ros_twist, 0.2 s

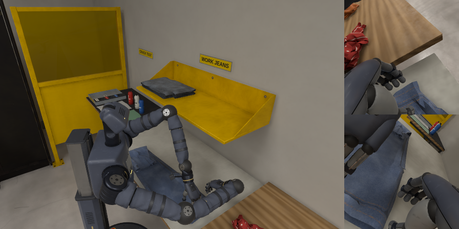R 580 -62 841, -9 15 -98, -48 86 17, 46, tips 15 16 124, 21 77 125, 4 77 125, -13 78 121, -28 79 109. L 427 -124 841, -17 -4 -98, -49 87 5, 45, tips 15 -17 124, 21 -77 125, 4 -77 125, -13 -78 121, -28 -80 109. Base. Camera 237 -944 1832, 11 89 -45, 99 -11 1

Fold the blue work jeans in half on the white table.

right_twist: {linear: {x: 0.000, y: 0.001, z: -0.054}, angular: {x: 0.00, y: 0.00, z: 0.00}}
right_gripper: {position: 0.046}
right_thumb: {thumb_x: 0.000, thumb_y: 0.000, thumb_z: 0.000}
right_index: {index_x: 0.000, index_y: 0.000, index_z: 0.000}
right_middle: {middle_x: 0.000, middle_y: 0.000, middle_z: 0.000}
right_ring: {ring_x: 0.000, ring_y: 0.000, ring_z: 0.000}
right_little: {little_x: 0.000, little_y: 0.000, little_z: 0.000}
left_twist: {linear: {x: 0.001, y: -0.001, z: -0.055}, angular: {x: 0.00, y: 0.00, z: 0.00}}
left_gripper: {position: 0.046}
left_thumb: {thumb_x: 0.000, thumb_y: 0.000, thumb_z: 0.000}
left_index: {index_x: 0.000, index_y: 0.000, index_z: 0.000}
left_middle: {middle_x: 0.000, middle_y: 0.000, middle_z: 0.000}
left_ring: {ring_x: 0.000, ring_y: 0.000, ring_z: 0.000}
left_little: {little_x: 0.000, little_y: 0.000, little_z: 0.000}
cmd_vel: {linear: {x: 0.000, y: 0.000}, angular: {z: 0.00}}
